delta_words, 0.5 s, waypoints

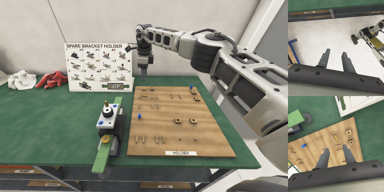R 1 304 526, 0 100 0, 14 0 99, 40. L -495 281 1, 0 100 -1, 95 0 -31, 36. Base. Head -20 40. Camera 1260, 0 65 76, 100 0 0

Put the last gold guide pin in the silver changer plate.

R left 3 down 33 ccw 2 close 15 L right 0 B500500500
